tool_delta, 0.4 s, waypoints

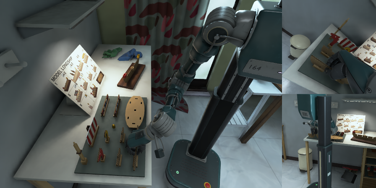R -15 639 320, 0 100 0, -100 0 5, 1, tips 17 42 123, 22 58 124, 4 58 122, -12 67 122, -28 69 109. Base. Camera 695, 1 67 75, 100 -1 0

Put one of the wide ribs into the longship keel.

R496500472500500503499t502517493i499493497m501493497r500500500l500500500 B500500500
